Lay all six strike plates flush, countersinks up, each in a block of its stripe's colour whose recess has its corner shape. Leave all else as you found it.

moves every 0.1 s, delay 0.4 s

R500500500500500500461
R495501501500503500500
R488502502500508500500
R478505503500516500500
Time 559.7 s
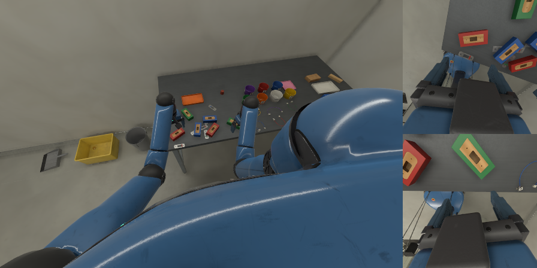C561 R559685364500600500592500540094e547650288 L459669353500600500592500540094e450634278

R468508505500524500500
R462509506500527500500
R460509507501528500500
R460510507501529501500
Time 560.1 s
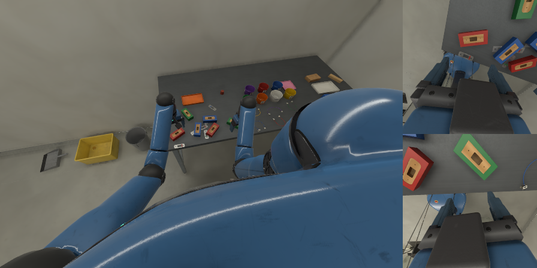C561 R554686365500600500596500527066e545650288 L459669353500600500592500540094e450634278

R461510507500529501500
R462508506500528501500
R464505506500526501500
R471504505500521501500
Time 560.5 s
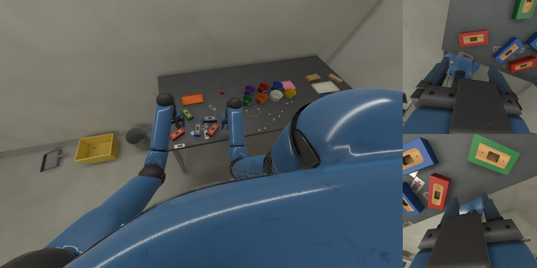C561 R534691368500600500598500478055e541649290 L460669353500600500592500540094e451634278

R481506503500514500500
R491505502501507500500
R497501500
R500500499
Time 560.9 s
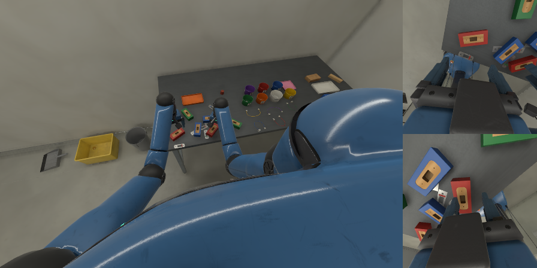C561 R521694370500600500585500448055e537648293 L460669353500600500592500540094e451634278

hold
hold
R500503500
R500509500
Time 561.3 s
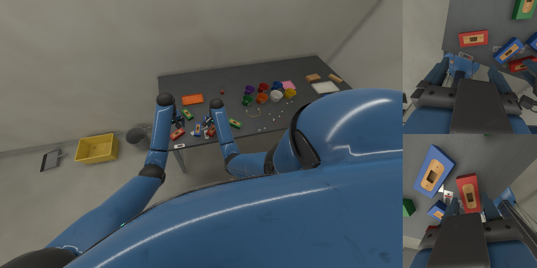C561 R518695371500600500582500443055e536648294 L459669353500600500592500540094e450634278

R500513500
R500512499
R500508500
hold
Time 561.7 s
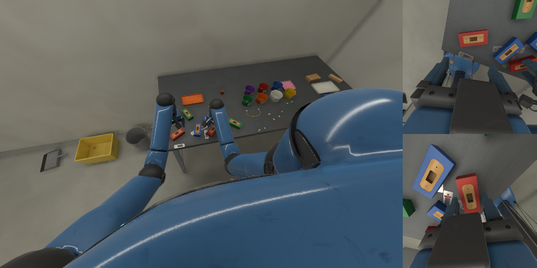C561 R519697371500600500582500443055e537648293 L460669353500600500592500540094e451634278

R500500500
R500500499500500500486
hold
R500499500
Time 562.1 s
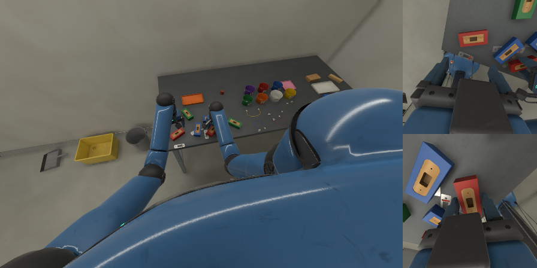C561 R518701371500600500582500443055e537648293 L460669353500600500592500540094e451634278

hold
hold
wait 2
R500500500500500500495
hold
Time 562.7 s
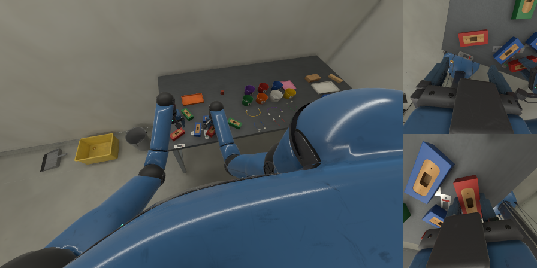C561 R518701371500600500582500443045e537648293 L460669353500600500592500540094e451634278

hold
R500497500
R501495500
R504496500500498500500
R509497500500495500500
R513498500500493500500
R515500500500492500500
R514501501500493500500
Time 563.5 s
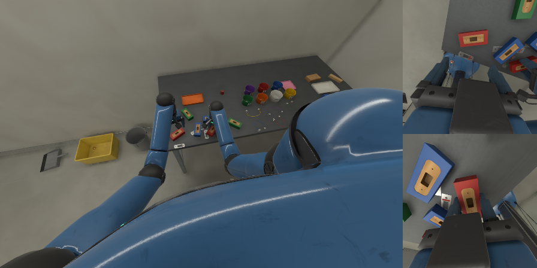C561 R519700371500600500583500444045e537648293 L460669353500600500592500540094e451634278

R511502501500495500500
R506503500
R501504499500499500510
hold
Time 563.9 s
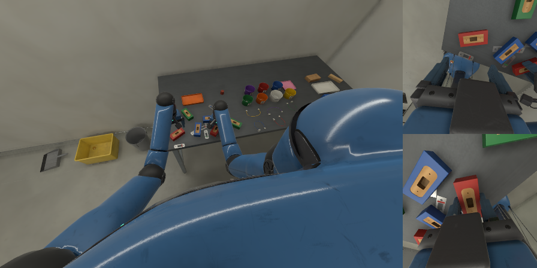C561 R525700371500600500588500453045e539649293 L460669353500600500592500540094e450634278

hold
hold
hold
R500500500
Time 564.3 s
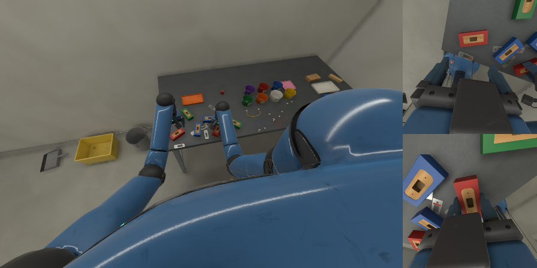C561 R527701371500600500589500455045e539649292 L460669353500600500592500540094e451634278

hold
hold
R500487500
R499475500500499500478
R494480498500495500500
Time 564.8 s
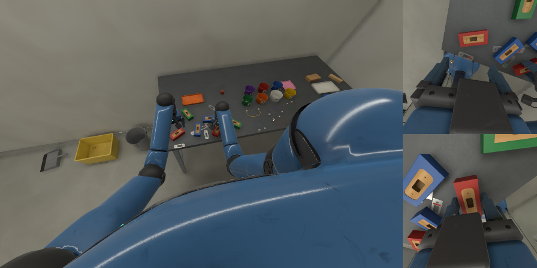C561 R527701371500600500589500455055e539649292 L460669353500600500592500540094e450634278

R487490495500488500500
R478496491499480500500
R470499488500473500500
R468501488500472500500
